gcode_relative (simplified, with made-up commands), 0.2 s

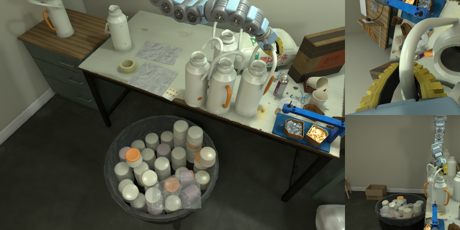R 881 27 396, 63 28 -73, -56 -49 -67, 0. Base. Camera 871 -989 1088, -30 54 -78, 89 45 -3

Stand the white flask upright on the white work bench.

G91 G1 X19.0 Y15.2 Z-8.0 A0.0 B0.0 C0.0 S0.1
